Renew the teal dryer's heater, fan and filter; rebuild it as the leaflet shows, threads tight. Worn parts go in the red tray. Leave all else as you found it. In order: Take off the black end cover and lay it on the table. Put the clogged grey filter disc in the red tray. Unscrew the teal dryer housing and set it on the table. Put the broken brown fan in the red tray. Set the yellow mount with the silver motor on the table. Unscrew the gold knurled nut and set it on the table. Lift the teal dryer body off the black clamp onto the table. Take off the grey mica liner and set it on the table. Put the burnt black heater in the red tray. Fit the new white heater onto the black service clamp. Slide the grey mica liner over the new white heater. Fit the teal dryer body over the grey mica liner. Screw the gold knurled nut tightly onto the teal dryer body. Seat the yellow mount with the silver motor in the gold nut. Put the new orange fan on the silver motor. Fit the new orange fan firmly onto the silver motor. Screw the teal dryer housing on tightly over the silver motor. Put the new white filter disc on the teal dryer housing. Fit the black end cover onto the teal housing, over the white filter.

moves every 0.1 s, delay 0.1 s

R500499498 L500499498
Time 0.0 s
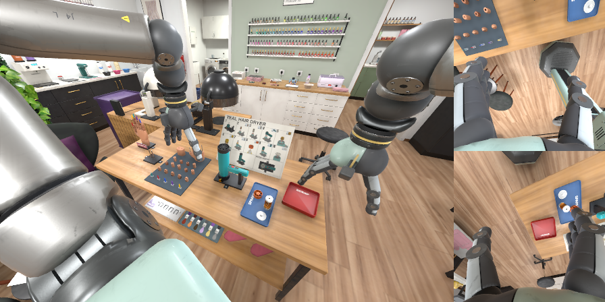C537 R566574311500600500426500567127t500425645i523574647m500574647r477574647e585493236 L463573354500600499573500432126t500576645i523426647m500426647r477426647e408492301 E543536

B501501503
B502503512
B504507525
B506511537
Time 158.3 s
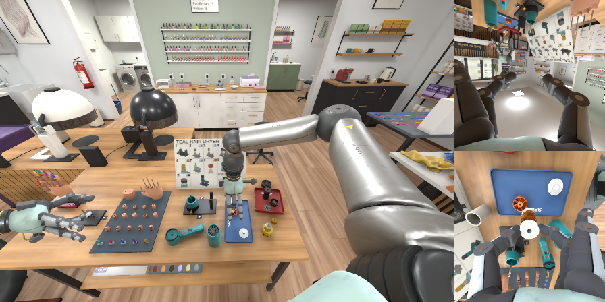C537 R502640353500600500511500401024t500479643i523584643m500520645r477585642e569542339 L386609321578534552444500583044t500531645i523399631m500470647r477399631e357561207 E476536

R456475513501499500500e453480499
R454478513
R453481513
R453485513500500501500e448494493
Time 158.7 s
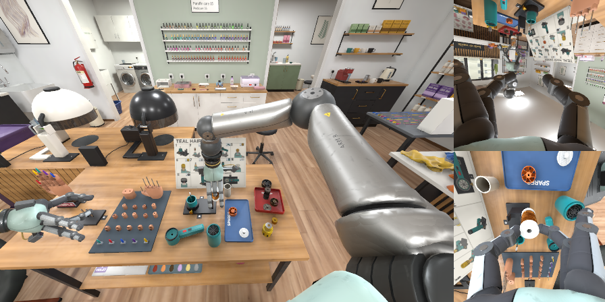C537 R482629359501600500512500401024t500479643i523584643m500520645r477585643e549532338 L386608321578534552444500583044t500531645i523399631m500470647r477399631e357561207 E476536

R454488514e445492488
R455492514e443500486
R460499511e449509486
R472509507
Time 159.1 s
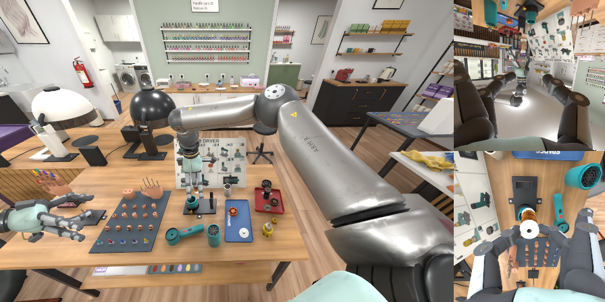C537 R461624365500600499512499401024t500479643i523584643m500520645r477585643e526530334 L386608321578534552444500583044t500531645i523399631m500470647r477399631e357561207 E476536

R485515505
R496511502
hold
R502499499
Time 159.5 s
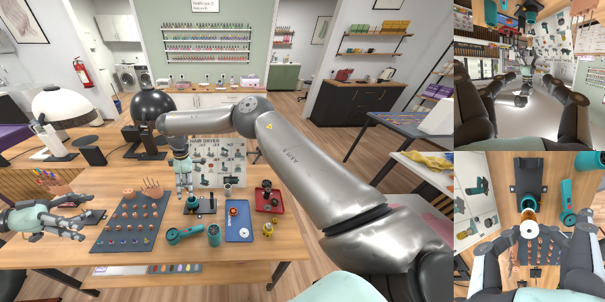C537 R453628367500600499512499401024t500479643i523584643m500520645r477585643e516535331 L387608321578534552444501583044t500531645i523399631m500470647r477399631e358561207 E476536

hold
hold
R501503500499500500500
R501508500
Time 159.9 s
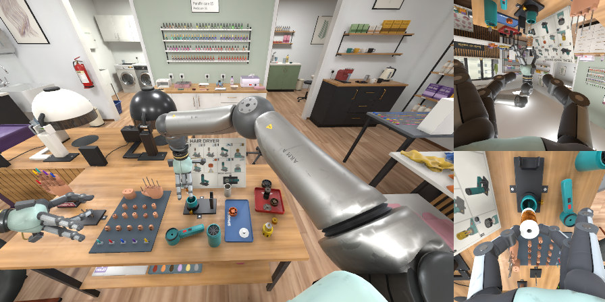C537 R452628367500600500512500401024t500479643i523584643m500520645r477585643e515535331 L386608321578534552444500583044t500531645i523399631m500470647r477399631e357561207 E476536

R502510500499500500500
R502510499
R502512499
R502515499
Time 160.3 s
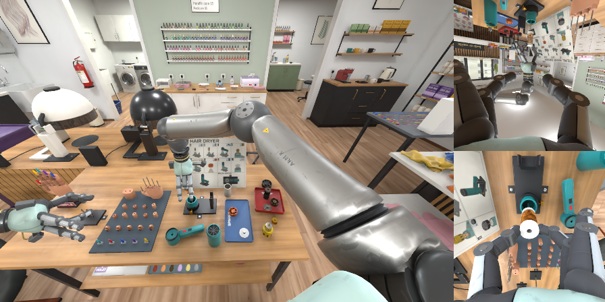C537 R452633367500600498512498401024t500479643i523584643m500520645r477585643e514538331 L386608321578534552444500583044t500531645i523399631m500470647r477399631e357561207 E476536

R501519499
R501521499
R502522499
R502522499
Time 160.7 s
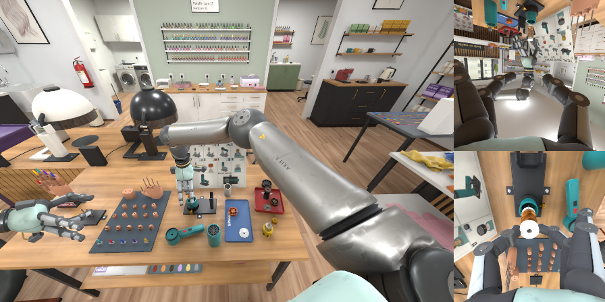C537 R452641367500600498512498401024t500479643i523584643m500520645r477585643e513544331 L386608321578534552444500583044t500531645i523399631m500470647r477399631e357561207 E476536

R502522499
R501522498
R501520499
R501514499
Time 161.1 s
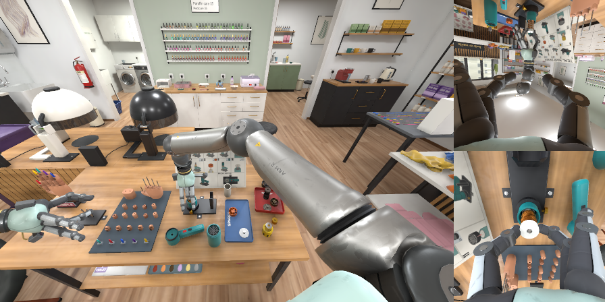C537 R452651367500600498512498401024t500479643i523584643m500520645r477585643e512550331 L386608321578534552444500583044t500531645i523399631m500470647r477399631e357561207 E476536

R501508498
hold
hold
hold
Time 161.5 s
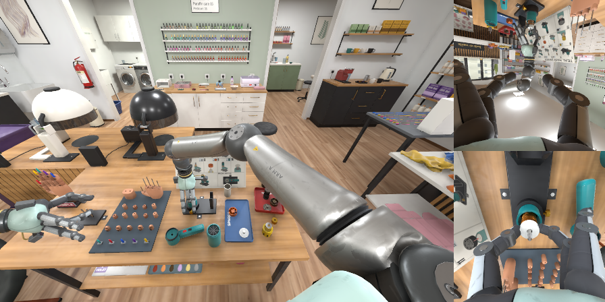C537 R452654368500600498512498401024t500479643i523584643m500520645r477585643e511553331 L386608321578534552444500583044t500531645i523399631m500470647r477399631e357561207 E476536

R501501499500499500500t500523490i500502499m500464481
R501500499t500499500i500501500m500499500
Rm500500501
R501500499
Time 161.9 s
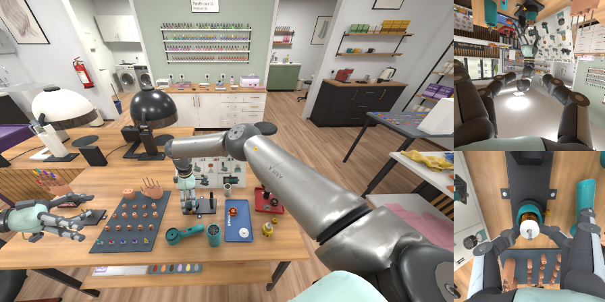C537 R452654368500600498513498401027t500477643i523584643m500522646r477585643e511553331 L386608321578534552444500583044t500531645i523399631m500470647r477399631e357561207 E476536

Rt500500499i500499500m500499500
Rt500499500i500501500m500500499r500501499
Rt500494500i500503498m500505499r500504497
R502497499t500488501i500511493m500511499r500510493
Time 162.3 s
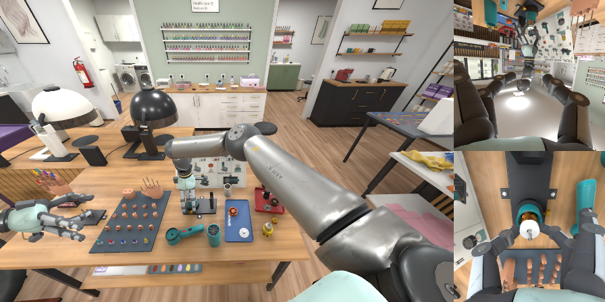C537 R452654367500600498513498401030t500476643i523584643m500523646r477585642e511553331 L386608321578534552444500583044t500531645i523399631m500470647r477399631e357561207 E476536

R502491499t500485501i500512492m500514500r500512492
R502483499t500489502i500510493m500510501r500512491
R502476499t500494501i500506495r500509493
R503473500500499500500i500505496
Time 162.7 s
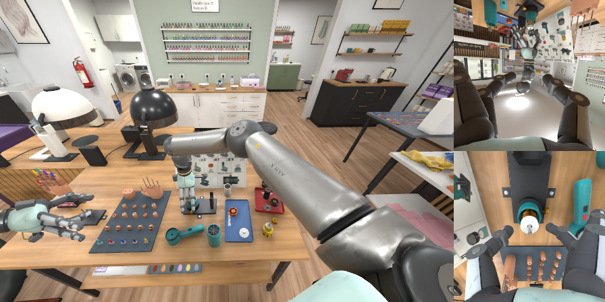C537 R452650367500600498513498401056t500463645i523596635m500536646r477598633e512550331 L386608321578534552444500583044t500531645i523399631m500470647r477399631e358561206 E476536

R510477504500495500500
R520484507500490500500r500503498
R532493512499483500500i500504496
R541499517500478500500
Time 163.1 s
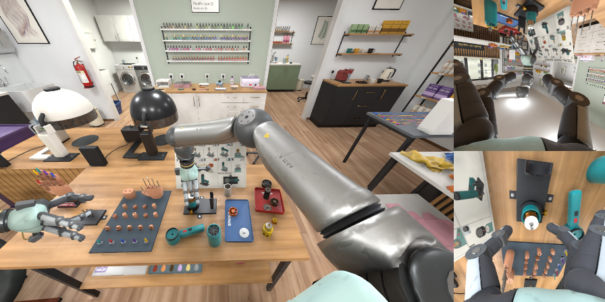C537 R458641370500600499524499403057t500462645i523600632m500537647r477602630e517543333 L386608321578534552444500583044t500531645i523399631m500470647r477399631e358561207 E476536

R546504519500475500500i500503497e529498510
R547507520500474500500e531505510
R547510519500474501500e530509509
R546510519500474501500e530511508
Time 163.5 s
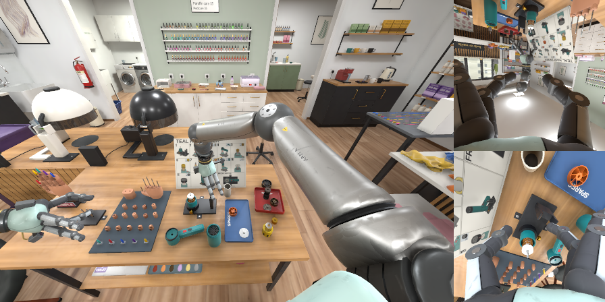C537 R476644379501600499558499418057t500462645i523599632m500537647r477601630e530541337 L386608321578534552444500583044t500531645i523399631m500470647r477399631e357561207 E476536

R545511519500474500500e528514507
R540514517500477500500i500504496e523514505
R532516512500483500500e515515503
R522514508501488500500e510512502
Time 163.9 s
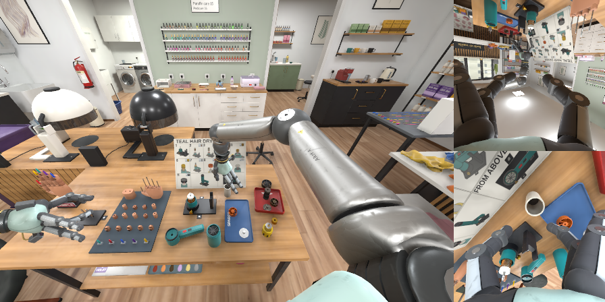C537 R494650387500600499583499444057t500462645i523600632m500537647r477601630e543546340 L386608320578534552444500583044t500531645i523399631m500470647r477399631e357561206 E476536

R511508504501493500500
R505503500500498500500
hold
R501499499
R501500499
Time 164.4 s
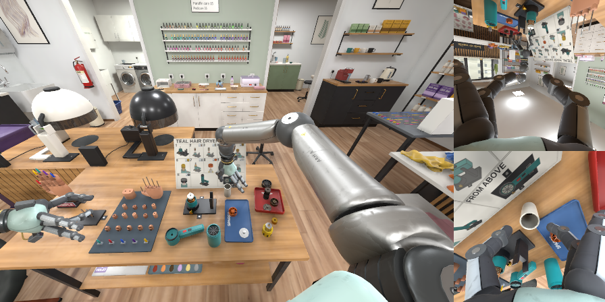C537 R498653389500600500587500451057t500462645i523600632m500537647r477601630e547549341 L386608320578534552444500583044t500531645i523399631m500470647r477399631e357561206 E476536

R501505499
R502511498
R502514498
R502515499
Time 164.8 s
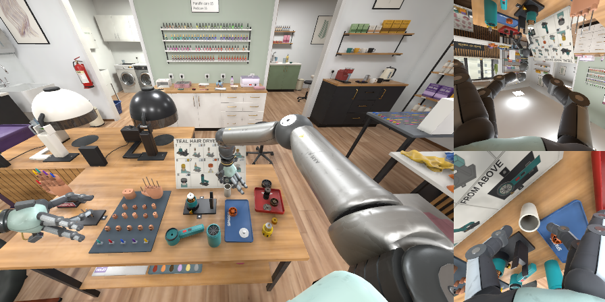C537 R498656388500600500587500451057t500462645i523600632m500537647r477601630e546550341 L386608320578534552444500583044t500531645i523399631m500470647r477399631e357561206 E476536

R502514499
R502512499
R501506499
hold
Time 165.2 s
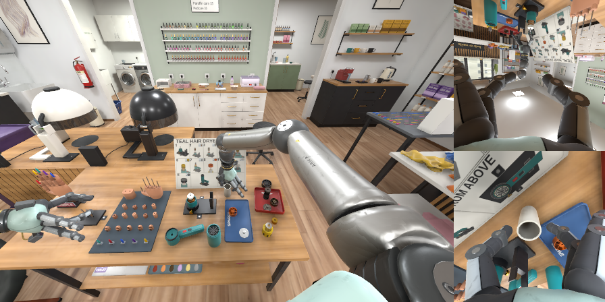C537 R498661388500600500587500451057t500462645i523600632m500537647r477601630e545554341 L386608320578534552444500583044t500531645i523399631m500470647r477399631e357561206 E476536

R501499499
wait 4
R502499499
hold
hold
hold
Rt500503500i500503497m500496500
Rt500507500m500493500
Rt500510500m500490500
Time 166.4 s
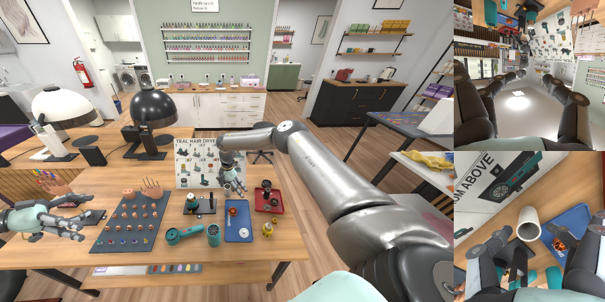C537 R498662388500600500587500451055t500463645i523599632m500535647r477601630e545555341 L386608320578534552444500583044t500531645i523399631m500470647r477399631e357561206 E476536

Rt500512500m500489500
Rt500512497i500502498m500482495r500500499
Rt500501500i500504497m500499500r500501499
Rt500511497i500503497m500483495r500501499
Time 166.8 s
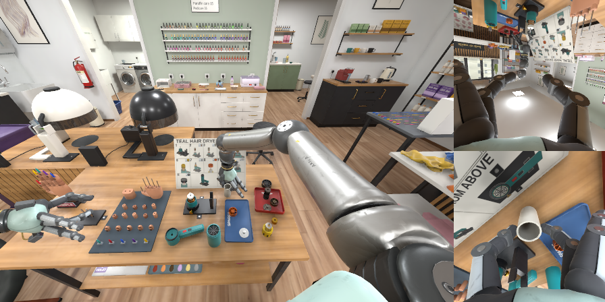C537 R498662388500600500587500450035t500472644i523599633m500525646r477600631e545555341 L386608320578534552444500583044t500531645i523399631m500470647r477399631e357561206 E476536

Rt500528489i500500499m500460480r500499500
Rt500542476i500495504m500444458r500497503
Rt500543476i500494505m500444457r500494504
R501494499t500539479i500494505m500446462r500495504
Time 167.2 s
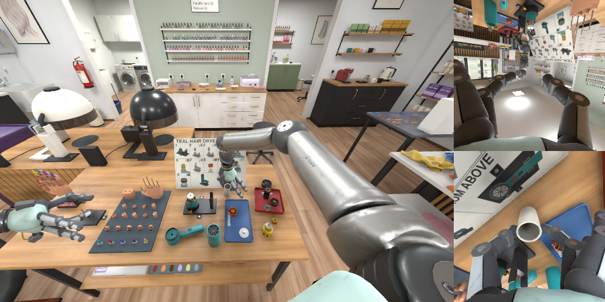C537 R498662388500600500587500451032t500474644i523598633m500523646r477596635e545555341 L386608320578534552444500583044t500531645i523399631m500470647r477399631e357561206 E476536

R501485499t500536482i500494505m500448466r500494504
R499474498t500535483i500493504m500450468r500493504
R497465497500501500500t500533485i500493504m500451470r500495503
R491458495500503500500i500495503m500452471r500494503
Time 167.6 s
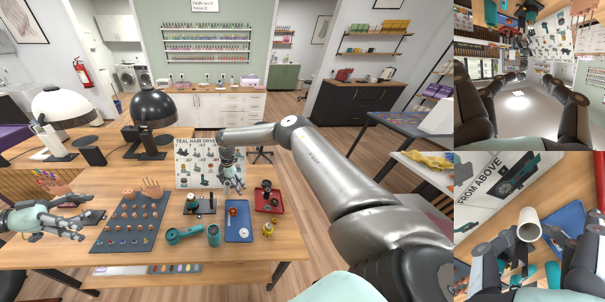C537 R498654388500600500587500450032t500475644i523590639m500524646r477588640e546551341 L386608320578534552444500583044t500531645i523399631m500470647r477399631e357561206 E476536

R484456492500505500500t500532486i500493504m500453472r500494504
R476458488500508500500
R470463485500510500500i500494503r500495502
R465469483500511500500i500496502m500454473r500499500
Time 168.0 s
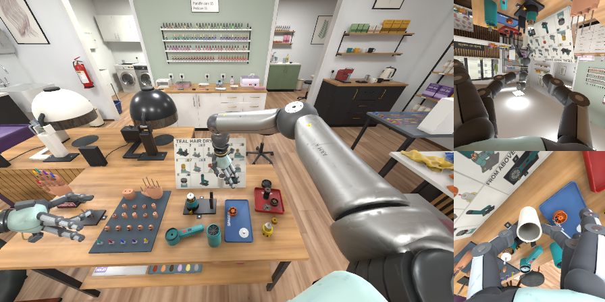C537 R491638385500600500583500444032t500474644i523584643m500524646r477583643e545541340 L386608320578534552444500583044t500531645i523399631m500470647r477399631e357561206 E476536

R460475481500512500500t500531486i500496502e467487493
R458481480500513500500r500498501e462488491
R456486478500514500500e460492489
R458493479500513500500e460497488
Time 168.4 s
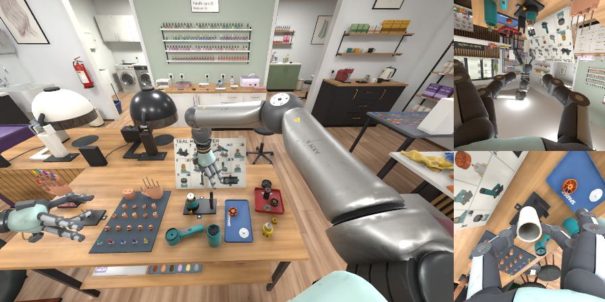C537 R471627376500600500569500428032t500474644i523579645m500524646r477580644e534535337 L386608321578534552444500583044t500531645i523399631m500470647r477399631e357561207 E476536

R460499480500512500500e461501487
R466504483500511501500
R477508488500508501500
R487508493500505501500
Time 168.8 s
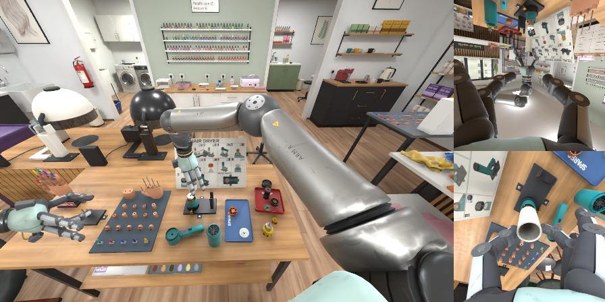C537 R455627368500600500556500417032t500474644i523578645m500524646r477579645e519535332 L386608321578534552444500583044t500531645i523399631m500470647r477399631e358561207 E476536

hold
R501500498
hold
hold
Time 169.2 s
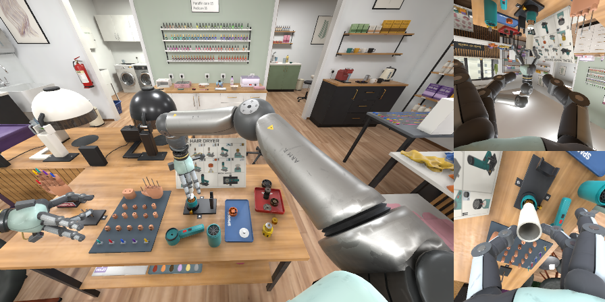C537 R452628367500600500553500415032t500474644i523578645m500524646r477579645e516537331 L386608321578534552444500583044t500531645i523399631m500470647r477399631e357561206 E476536

R501504500499500498500
R500509500498500497500
R500510499
R502510499
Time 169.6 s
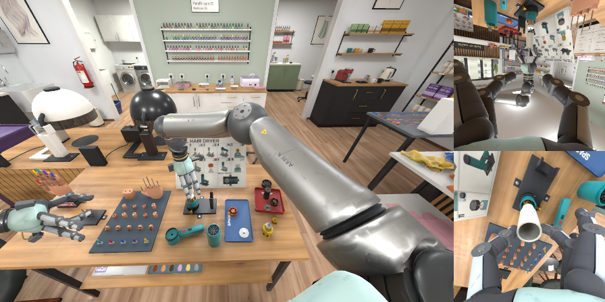C537 R452631367502600498553497415032t500474644i523578645m500524646r477579645e513539330 L386608321578534552444500583044t500531645i523399631m500470647r477399631e357561207 E476536

R503512499
R503515499
R502517499
R501521499
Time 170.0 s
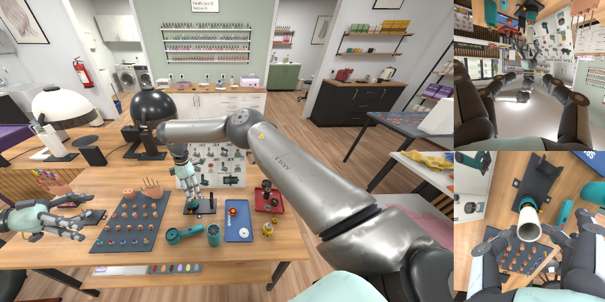C537 R452637367502600498553497415032t500474644i523578645m500524646r477579645e512542330 L386608321578534552444500583044t500531645i523399631m500470647r477399631e357561207 E476536

R501523499
R502523498
R503522498
R502522499
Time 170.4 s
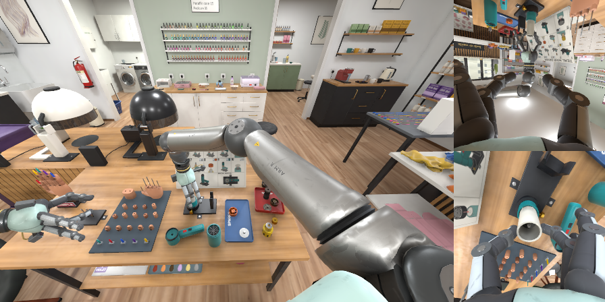C537 R452646367503600498553497415032t500474644i523578645m500524646r477579645e511549330 L386608321578534552444500583044t500531645i523399631m500470647r477399631e358561206 E476536

R501520499
R502516499
R502508499
hold
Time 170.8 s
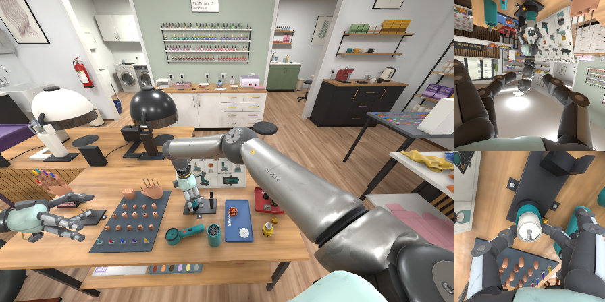C537 R452655367502600498553497415032t500475644i523578645m500524646r477579645e509555330 L386608321578534552444500583044t500531645i523399631m500470647r477399631e358561207 E476536

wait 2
Rt500526490i500499500m500460480r500499500
Rt500521494m500466487
Rt500498505i500498500m500492501r500498500
Rt500469507i500497501m500527506r500497501
Rt500455502m500541503r500497501
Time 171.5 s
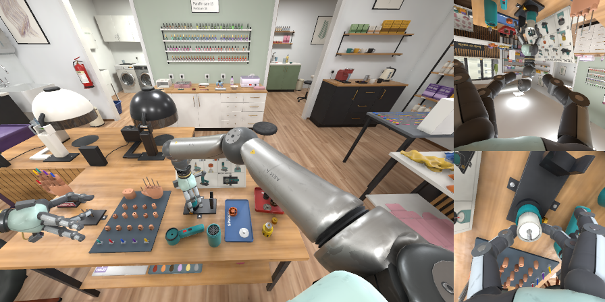C537 R452655367502600498553497415033t500474645i523577645m500524647r477577645e509555330 L386608321578534552444500583044t500531645i523399631m500470647r477399631e357561207 E476536

Rt500460498i500498501m500544499
Rt500474495m500529495
Rt500486495m500515495
Rt500491497
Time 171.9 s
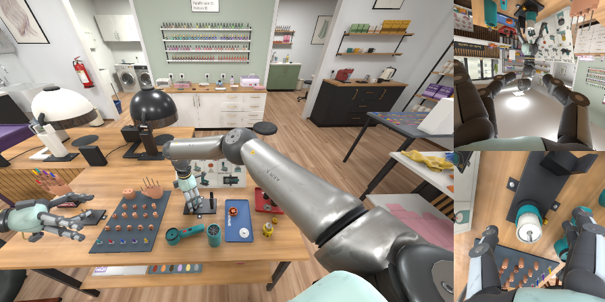C537 R452656367502600498553497415117t500433648i523574646m500567650r477575646e509555330 L386608321578534552444501583044t500531645i523399631m500470647r477399631e358561206 E476536

R502498499t500496498i500498500m500501498r500497500
R502492499t500502499i500494500m500496499r500494500
R502484499t500507499i500491500m500492500r500491500
R501475498t500510499i500490500m500491500r500490500
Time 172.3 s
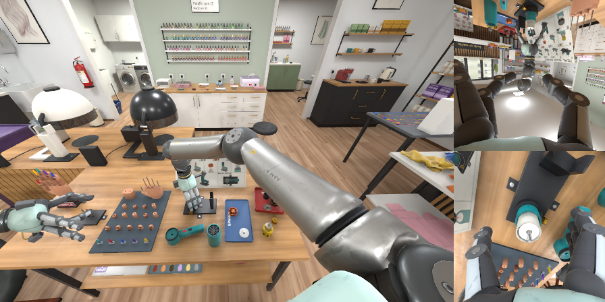C537 R452654367502600498553497415127t500427646i523571647m500571647r477571646e509554330 L386608321578534552444500583044t500531645i523399631m500470647r477399631e358561206 E476536

R499472494500501500500t500510499i500490500m500490500r500490500
R494477481500503500500t500509500i500490500m500490500r500490500
R489486467500505501500t500507500i500489500m500489500r500489500
R486496458500507501500t500506500i500489500m500489500r500489500
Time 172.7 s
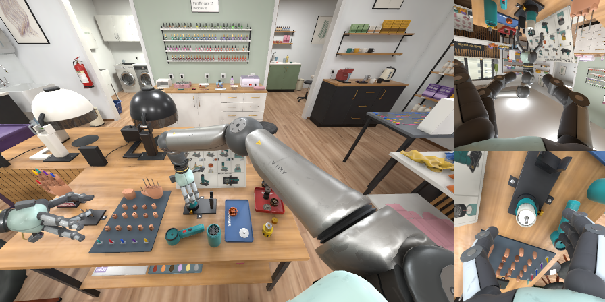C537 R451644363502600498551497414103t500438645i523559647m500559647r477559646e511547331 L386608321578534552444500583044t500531645i523399631m500470647r477399631e357561206 E476536

R484503454501508501500t500506500i500496500m500490500r500495500
R483510452501508500500t500507500i500495500m500496500r500495500
R484514454500507500500t500508500i500496500m500497500r500496500
R485519458500507501500t500502500i500497500m500497500
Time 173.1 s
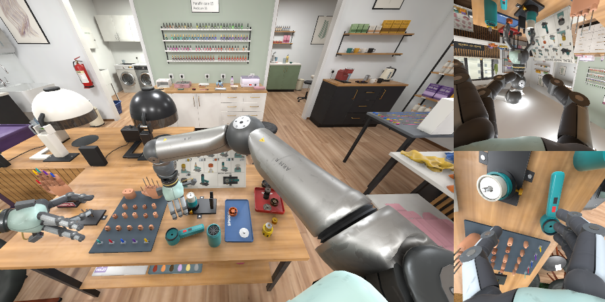C537 R443645345501600499541499409086t500445645i523550647m500548647r477550646e511548331 L386608321578534552444500583044t500531645i523399631m500470647r477399631e357561207 E476536

R487522463501506501500t500519499i500488499m500487499r500487499
R491523473501504501500t500500499i500499500m500499500r500499500
R495520484500502501500t500501499
R499512494t500497499
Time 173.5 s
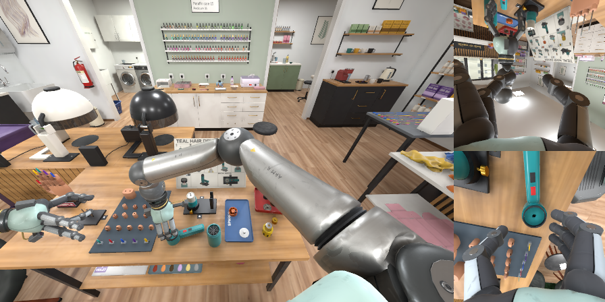C537 R438655329500600500533500406068t500455645i523542646m500540646r477541646e506555328 L386608321578534552444500583044t500531645i523399631m500470647r477399631e358561207 E476536

R501504498
R502500499500500500500
R502499499
R502500499t500500501
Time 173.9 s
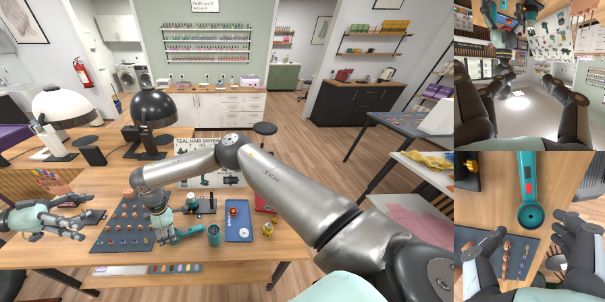C537 R437658327500600500532500405076t500453644i523546647m500545647r477545646e505557327 L386608321578534552444500583044t500531645i523399631m500470647r477399631e358561207 E476536

R504504498
R506509497
R505512498
R504514499
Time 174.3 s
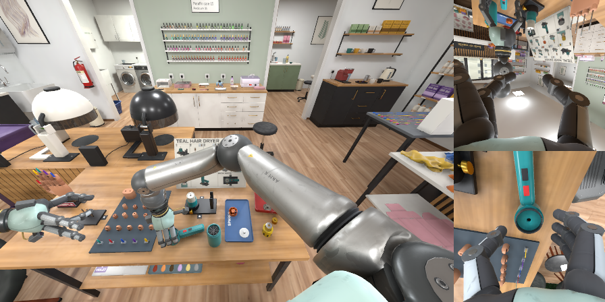C537 R438661327500600500533500405076t500452645i523546647m500545647r477545646e506559328 L386608321578534552444500583044t500531645i523399631m500470647r477399631e358561207 E476536

R503514499e495507497
R502514499
R501513499
R501512499
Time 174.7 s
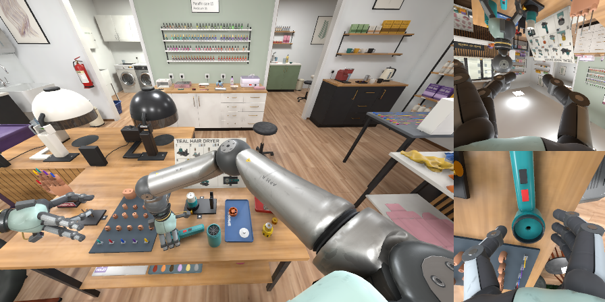C537 R439668327500600500533500405076t500452645i523546647m500545647r477545646e505562327 L386608321578534552444500583044t500531645i523399631m500470647r477399631e358561207 E476536

hold
R502501500
hold
hold
Rt500501500i500499500m500498500r500498500
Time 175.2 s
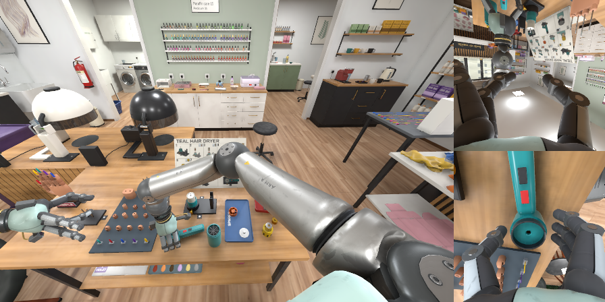C537 R439670327500600500533500405076t500452645i523546647m500545647r477545646e504564327 L386608321578534552444500583044t500531645i523399631m500470647r477399631e358561207 E476536

Rt500505500i500495500m500495500r500495500
Rt500508500i500492500m500492500r500491500
Rt500511500i500489500m500490500r500489500
Rt500511500i500488500m500488500r500488500
Rt500511500i500488500m500488500r500488500
